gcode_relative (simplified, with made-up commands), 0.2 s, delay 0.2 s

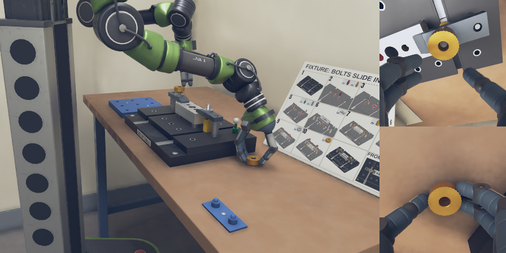R 493 -143 21, 0 0 -100, -81 58 0, 31, tips 0 -23 145, 12 24 147, -12 25 146. L 308 172 172, 12 -4 -99, 0 100 -4, 48, tips 0 33 145, 12 -32 147, -12 -32 147. Base. Camera 250 -1009 413, 6 94 -33, 100 -5 5

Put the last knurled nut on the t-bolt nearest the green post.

T1 G91 G1 X-1.1 Y1.0 Z18.9 A0.0 B0.0 C0.0 S15.6
T1 M100 (thumb) 0.0 1.9 -0.7
T2 G91 G1 X7.2 Y1.8 Z0.0 A-2.3 B-2.8 C7.1 S48.2
